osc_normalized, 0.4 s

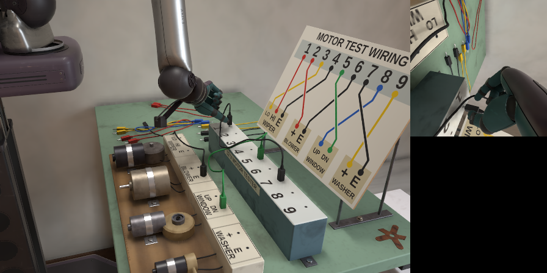R 493 -89 117, 77 -2 -64, 2 100 0, 10, tips 15 29 124, 15 64 126, 6 43 74, -10 40 66, -22 39 60. Base. Camera 148 -930 489, 30 85 -43, 94 -33 0

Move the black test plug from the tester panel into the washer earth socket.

[0.068, -0.003, -0.022, 0.000, 0.000, 0.000, 0.80, 0.000, 0.000, 0.000, 0.000, 0.000, 0.000, 0.000, 0.000, 0.000, 0.000, 0.000, 0.000, 0.000, 0.000, 0.000, 0.000, 0.000, 0.000]
